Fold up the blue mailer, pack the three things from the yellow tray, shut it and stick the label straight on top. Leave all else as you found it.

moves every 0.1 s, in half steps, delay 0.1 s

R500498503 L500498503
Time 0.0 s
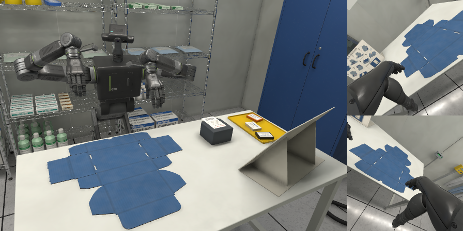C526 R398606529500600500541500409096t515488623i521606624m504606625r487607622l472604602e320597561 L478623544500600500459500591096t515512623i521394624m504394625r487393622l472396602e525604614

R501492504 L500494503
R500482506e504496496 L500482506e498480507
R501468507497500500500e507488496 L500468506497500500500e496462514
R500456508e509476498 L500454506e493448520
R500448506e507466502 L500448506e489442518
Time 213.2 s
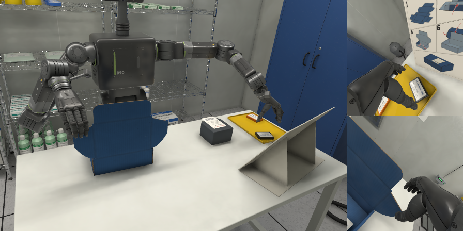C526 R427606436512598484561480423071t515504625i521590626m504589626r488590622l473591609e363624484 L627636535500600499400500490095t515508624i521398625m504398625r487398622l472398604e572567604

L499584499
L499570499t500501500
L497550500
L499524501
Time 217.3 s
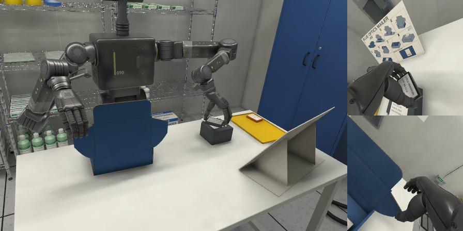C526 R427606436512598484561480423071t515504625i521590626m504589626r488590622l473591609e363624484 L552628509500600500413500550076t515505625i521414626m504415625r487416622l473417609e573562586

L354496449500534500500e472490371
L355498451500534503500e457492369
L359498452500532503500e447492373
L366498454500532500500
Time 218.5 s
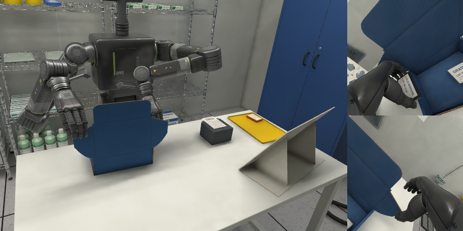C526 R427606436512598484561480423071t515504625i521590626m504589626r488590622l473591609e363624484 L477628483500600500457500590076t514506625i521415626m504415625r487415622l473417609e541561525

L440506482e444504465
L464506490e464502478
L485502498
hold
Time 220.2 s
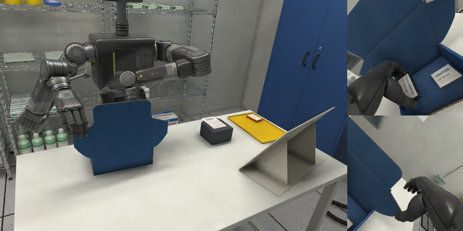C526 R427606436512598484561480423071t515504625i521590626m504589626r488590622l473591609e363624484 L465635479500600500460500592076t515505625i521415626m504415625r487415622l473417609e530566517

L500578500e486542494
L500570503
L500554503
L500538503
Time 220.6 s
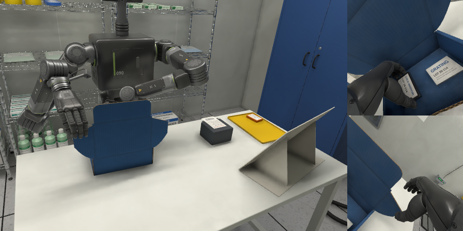C526 R427606436512598484561480423071t515504625i521590626m504589626r488590622l473591609e363624484 L464651478500600500460500592076t515505625i521415626m504415625r487415622l473417609e528575516

L501520501
Lt499490502i500506500m500503500
Lt500497501i500502500m500501500r500501500
Lt500501500i500499500m500499500r500499500
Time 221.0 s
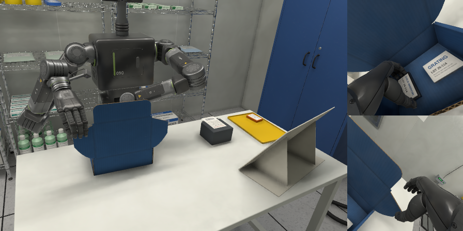C526 R427606436512598484561480423071t515504625i521590626m504589626r488590622l473591609e363624484 L464656478500600500460500592077t514506625i521415626m504415625r487415622l473417609e527579516

Li500498500m500498500r500498500l500498500
Lt500501500i500498500m500498500r500497500l500497500
Lt500501500i500497500m500497500r500497500
Lt500503499i500494500m500494500r500494500l500497500
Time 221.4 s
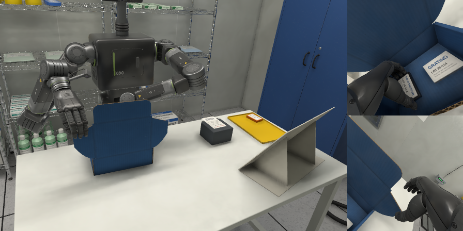C526 R427606436512598484561480423071t515504625i521590626m504589626r488590622l473591609e363624484 L464656478500600500460500592081t515508624i521412626m504413625r487413622l473415609e527579516

Lt500503499i500489500m500489500r500489500l500492498
Lt500502500m500490500r500489500l500489497
Lt500499500
Lt500498501l500494498
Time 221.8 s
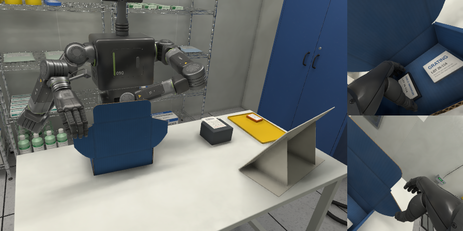C526 R427606436512598484561480423071t515504625i521590626m504589626r488590622l473591609e363624484 L465656478500600500460500592094t515511623i521401626m504402626r487401622l472405607e527579516

Lt500497501l500497498
L500494503t500496501
L500470503
L501442501e504460499
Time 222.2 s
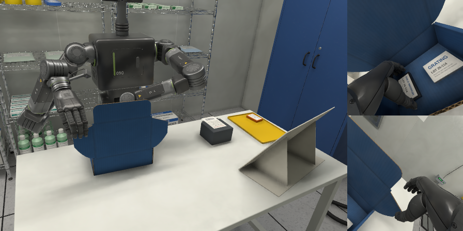C526 R427606436512598484561480423071t515504625i521590626m504589626r488590622l473591609e363624484 L464655478500600500460500592091t515507624i521401626m504401625r487400622l473404606e527579516

L503424503
L503420503
L501422504
L508426506
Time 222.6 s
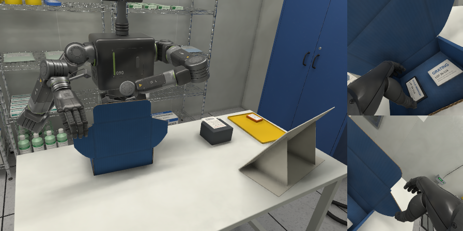C526 R427606436512598484561480423071t515504625i521590626m504589626r488590622l473591609e363624484 L465641478500600499460501592090t515506625i521401626m504401625r487400622l473404606e529571517

L540438523500498500500t500495501i500502500m500501500e541454525
L581454545t500501500i500499500m499500500
L615472561501496501500t500501500i500499500
L631486564501496501500t500502499i500499500e614484599
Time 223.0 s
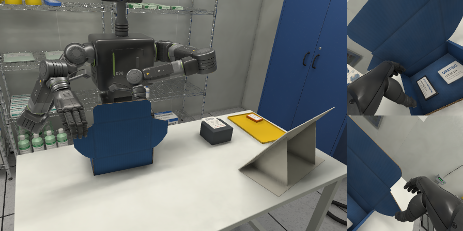C526 R427606436513598484561480423071t515504625i521590626m504589626r488590622l473591609e363624484 L471631482500600499459501591087t515504625i521402626m504401625r487400622l473404606e537562522

L640494562501494499500e609482614
L640494562m501500500e607484635
L644496564501496499500e597490658
L647494564500494500500e588498680
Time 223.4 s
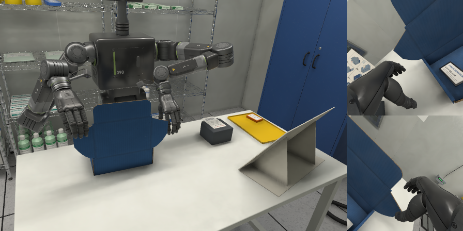C526 R427606436512598484561480423071t515504625i521590626m504589626r488590622l473591609e363624485 L501629495500600500456500590090t515505624i521401626m504401625r487400622l473404606e559559543

L647496567e564506693
Re500500497 L647494569500494500500e543512699
L645498576e517520703
L642494579500494500500
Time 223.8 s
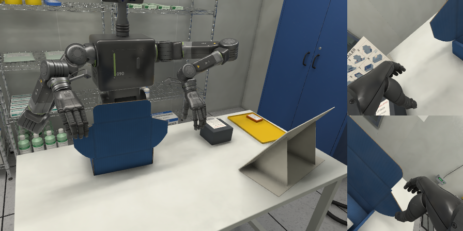C526 R427606436512598484561480423071t515504625i521590626m504589626r488590622l473591609e363625484 L526629506499600500454500589090t515505624i521401626m504401625r487400622l473404606e573560580

L638500583501494499500
L633502587501494499500
L629502591
L623504594500496500500
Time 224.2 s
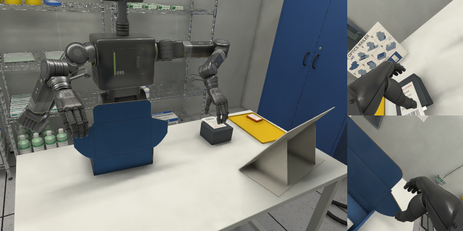C526 R427606437512598484561480423071t515504625i521590626m504589626r488590622l473591609e363624484 L554629522499600500451500587090t515505624i521401626m504401625r487400622l473404606e569567617

L620504596500494500500
L616506598501494499500e436538588
L607506597500496497500e440536571
L600506595500496497500e448528556
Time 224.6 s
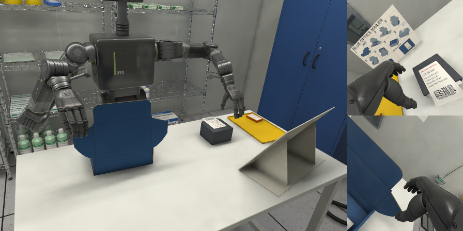C526 R427606437512598484561480423071t515504625i521590626m504589626r488590622l473591609e363624484 L580630543499600500447500585090t515505624i521401626m504401625r487400622l473404606e556575640

L596506594501496499500e458520540
L593506591501496499500
L588506585500496500500
L582506582
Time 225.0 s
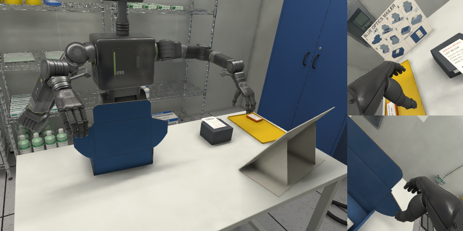C526 R427606437512598484561480423071t515504625i521590626m504589626r488590622l473591609e363624484 L597631559499600500445500584090t515505624i521401626m504401625r487400622l473404606e548580649

L577506576501496499500e493510504
L573506569
L568506563
L564506555
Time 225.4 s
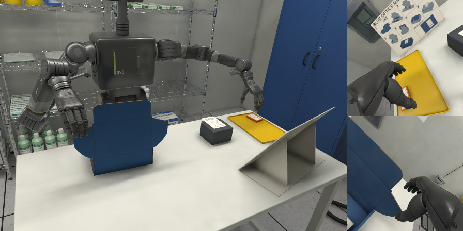C526 R427606437512598484561480423071t515504625i521590626m504589626r488590622l473591609e363624485 L614633576500600500443500582090t515505624i521401626m504401625r487400622l473404606e546581650

L557506545500498500500
L551508535
L532504520
hold
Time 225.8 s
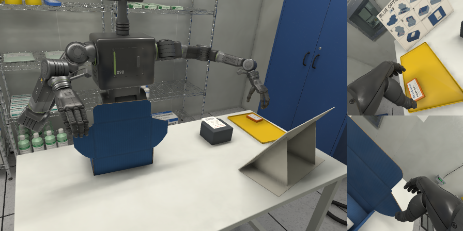C526 R427606437512598484561480423071t515504625i521590626m504589626r488590622l473591609e363624485 L625635585499600499443500582090t515505624i521401626m504401625r487400622l473404606e548581648

hold
hold
L499498499
hold
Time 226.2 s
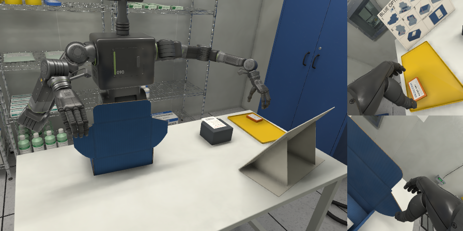C526 R427606437512598484561480423071t515504625i521590626m504589626r488590622l473591609e363624485 L626635586500600500443500582090t515505624i521401626m504401625r487400622l473404606e549581647

hold
L499500496
L497500494
hold
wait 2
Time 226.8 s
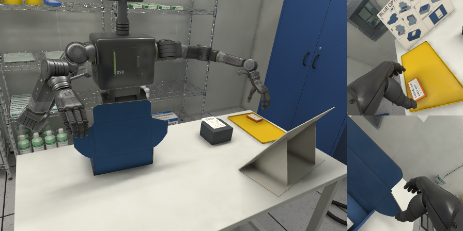C526 R427606437512598484561480423071t515504625i521590626m504589626r488590622l473591609e363624485 L626635585499600500443500582090t515505624i521401626m504401625r487400622l473404606e549581647

L499530496501502499500t500503500i500498500m500498500r500498500l499495498e500512497
L498562491
L498584491
L499582493
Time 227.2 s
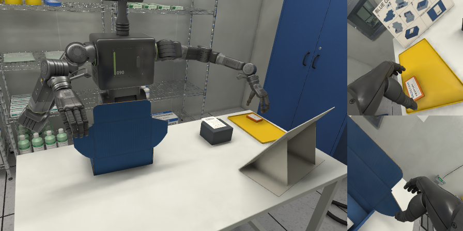C526 R427606437512598484561480423071t515504625i521590626m504589626r488590622l473591609e363624484 L626643585500600500443500582095t515509624i521398626m504399626r487398622l473400605e549582647

L500570497
L500550497
L499524499
hold
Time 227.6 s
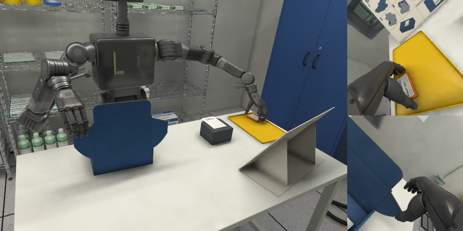C526 R427606437512598484561480423071t515504625i521590626m504589626r488590622l473591609e363624484 L626656584500600500443500582095t515508624i521399626m504399625r487398622l472400605e552583644

hold
L499498499t500497500i500502500m500502500r500501499l500502501
Lt500495500i500504500m500505500r500504499l500504502
Lt500495500i500504500r500504500l500504502
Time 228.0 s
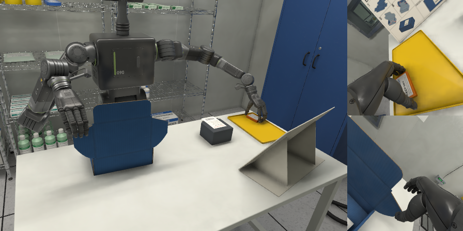C526 R427606437512598484561480423071t515504625i521590626m504589626r488590622l473591609e363624484 L626656584500600500443500582093t515508624i521399626m504399625r487399622l472400605e552583644

Lt500495500i500503500m500505500r500506500l500504502
Lt500495500i500503500m500505500r500506500l500504502
Lt500495500i500503500m500505500r500505500l500504502
Lt500495500i500503500m500505500r500505500l500504502
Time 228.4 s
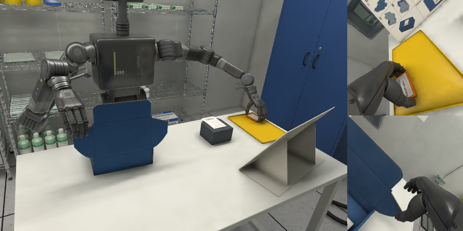C526 R427606437512598484561480423071t515504625i521590626m504589626r488590622l473591609e363624484 L626656584500600500443500582079t515500624i521405626m504406625r487406621l473407608e552583644

Lt500501500i500503500m499500500r500506500l500504501
Li500503500m500499500r501500500l500505501
Li500503500r500499500l500505500
Li500503500l500505500
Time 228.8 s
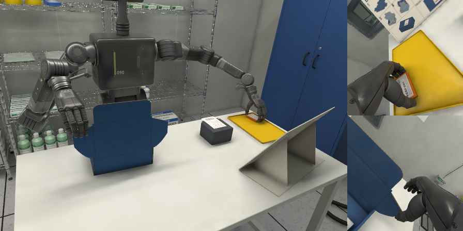C526 R427606437512598484561480423071t515504625i521590626m504589626r488590622l473591609e363624484 L626656584500600500443500582079t515502624i521408626m504407625r487409621l473412609e552583644

Lt500495501i500499500m500501500r500501500l500496500
Lt500489501i500502500m500503500
Lt500484501i500506501m500504500r500502500
Lt500485501i500508501m500504500r500503500
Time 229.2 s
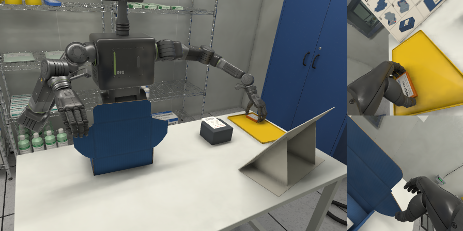C526 R427606437512598484561480423071t515504625i521590626m504589626r488590622l473591609e363624484 L626656584500600500443500582077t515499625i521408626m504408625r487408621l473411609e552583644

Lt500486500i500509500
hold
Lr500504500
hold
Li500508501
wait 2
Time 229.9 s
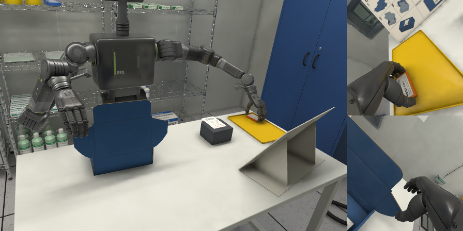C526 R427606437512598484561480423071t515504625i521590626m504589626r488590622l473591609e363624484 L626656584500600500443500582076t516499624i521409625m504408626r487409621l473412609e552583644

L497496497
hold
hold
hold
L490446492500502500500
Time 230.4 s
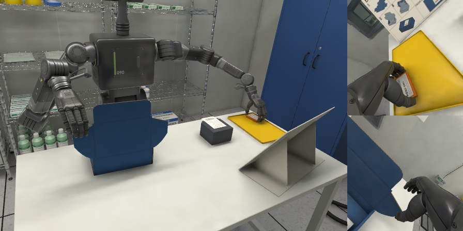C526 R427606437512598484561480423071t515504625i521590626m504589626r488590622l473591609e363624484 L626656584500600500443500582076t516499624i521409626m504408626r487409621l473412609e552583644

L478398482e479492524
L454376461e473490530
L429394443500502500500e476494524
L408424419500504500500e485488516
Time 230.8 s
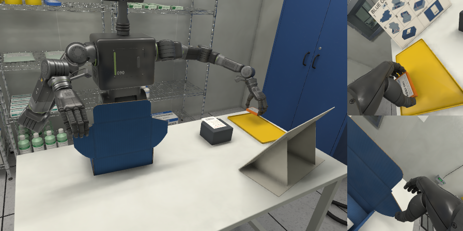C526 R427606437512598484561480423071t515504625i521590626m504589626r488590622l473591609e363624484 L623644582500600500444500583076t516499624i521409626m504408626r487409621l473412609e548582648

L394452401501506501500e497488506
L388474391501506501500e510488493
L386482387e524490478
L384488384500504500500e534488469
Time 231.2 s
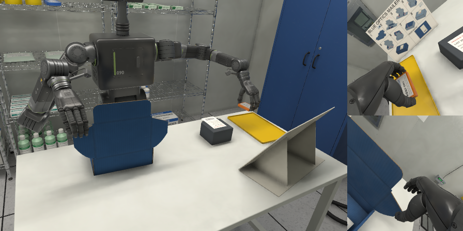C526 R427606437512598484561480423071t515504625i521590626m504589626r488590622l473591609e363624484 L602631564500600500447500585076t516499624i521409626m504408626r487409621l473412609e547579649

L382490383500504500500
L381494387500506500500
L378494389499506501500
L373496393
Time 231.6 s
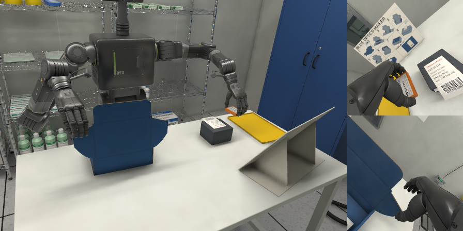C526 R427606437512598484561480423071t515504625i521590626m504589626r488590622l473591609e363624484 L583629545501600501449500586076t516499624i521409626m504408626r487409621l473412609e556576641

L370496399500504503500
L367496404500504503500t499486500e563458359
L366496409500506500500e553454341
L367498416e539456326
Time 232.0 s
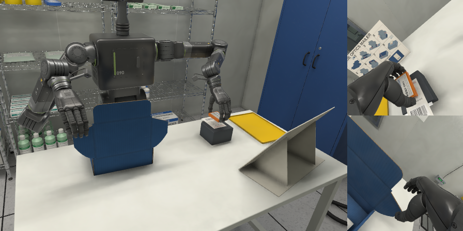C526 R427606437512598484561480423071t515504625i521590626m504589626r488590622l473591609e363624484 L555628523500600501452500588076t516499624i521409626m504408626r487409621l473412609e569568618

L368498423500504500500e517462314
L365498428500504503500e499472314
L366496433499504501500e476482313
L368502441500504500500e459490321
